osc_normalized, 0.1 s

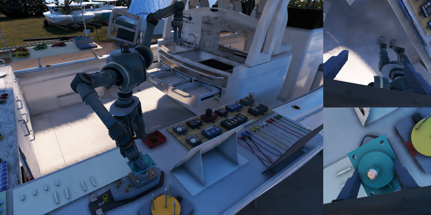R 371 -608 157, 33 24 -91, 59 -80 0, 61. L 312 276 536, 0 0 -100, 0 -100 0, 110. Base. Camera 689 -1257 865, -27 82 -51, 95 31 0

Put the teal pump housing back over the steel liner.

[0.001, 0.000, -0.058, 0.000, 0.000, 0.000, 0.00, 0.000, 0.000, 0.000, 0.000, 0.000, 0.000, -1.00, 0.000, 0.000, 0.000]
